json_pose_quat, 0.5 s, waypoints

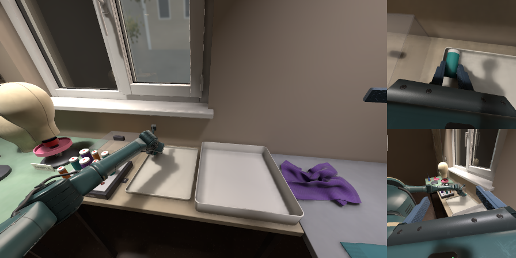R 235 -274 430, 58 81 -7, 81 -57 17, 110. L 714 145 29, 64 7 -76, -21 -94 -26, 28. Base. Camera 119 -9 493, 86 -9 -50, -10 -99 0
{"right": {"position": [0.235, -0.274, 0.430], "rotation": [0.259, -0.620, -0.388, -0.631], "gripper": 0.110}, "left": {"position": [0.714, 0.145, 0.029], "rotation": [0.089, -0.927, 0.145, -0.333], "gripper": 0.028}, "base": [0.000, 0.000, 0.000]}

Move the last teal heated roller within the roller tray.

{"right": {"position": [0.235, -0.274, 0.429]}, "left": {"position": [0.654, 0.152, 0.049], "rotation": [0.056, -0.908, 0.237, -0.342], "gripper": 0.000}}
